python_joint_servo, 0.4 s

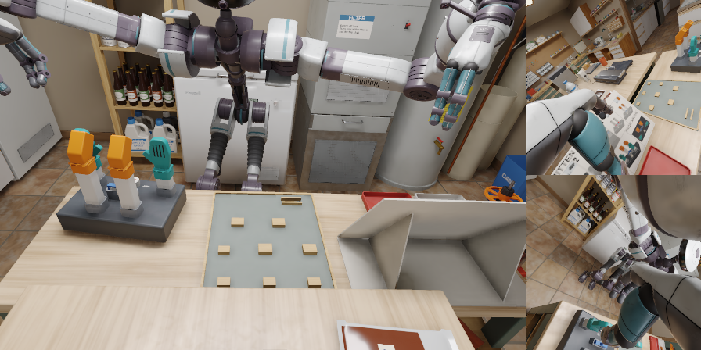R joints 163 55 -112 82 -36 114 36, 672 -361 335, 17 36 -92, -98 15 -12, 59, tips 21 18 153, 34 98 155, 9 98 155. L joints 96 80 -19 97 96 -95 -9, 621 573 354, 1 0 -100, -91 42 -1, 119, tips 22 14 152, 30 -130 154, 6 -130 154. Torso joints 289. Base. Camera 1287 248 608, -80 -7 -59, -12 99 5
right.servo_j([2.837, 0.968, -1.961, 1.438, -0.621, 1.992, 0.629])
right.gripper.move(0.059)
right.move_thumb(0.021, 0.018, 0.153)
right.move_index(0.034, 0.098, 0.155)
right.move_middle(0.009, 0.098, 0.155)
left.servo_j([1.683, 1.396, -0.333, 1.686, 1.677, -1.665, -0.151])
left.gripper.move(0.119)
left.move_thumb(0.022, 0.014, 0.152)
left.move_index(0.030, -0.130, 0.154)
left.move_middle(0.006, -0.130, 0.154)
torso.move(0.289)
base.move(0.000, 0.000, 0.000)

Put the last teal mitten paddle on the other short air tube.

right.servo_j([2.838, 0.980, -1.957, 1.440, -0.631, 1.990, 0.621])
right.gripper.move(0.060)
